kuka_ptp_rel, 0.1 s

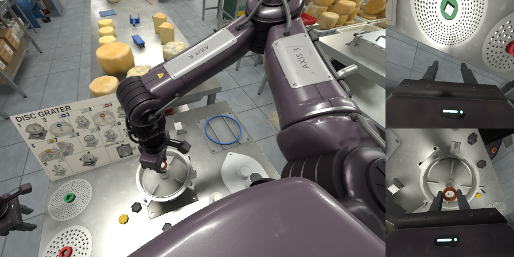R joints 109 29 -113 121 -70 7 135, 376 -88 214, 0 0 -100, -71 71 0, 34. L joints 89 47 -127 71 -54 10 -145, 525 382 48, 0 1 -100, -99 -12 0, 56. Torso joints 790. Base. Camera 119 -40 714, 51 -34 -79, -55 -84 0

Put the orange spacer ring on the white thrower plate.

R: PTP_REL {A1 -1.35, A2 -0.33, A3 -0.81, A4 -0.74, A5 0.72, A6 -1.47, A7 -0.51}
R: GRIP(24.4)
L: PTP_REL {A1 -0.02, A2 -0.05, A3 0.00, A4 -0.08, A5 -0.01, A6 0.04, A7 -0.01}
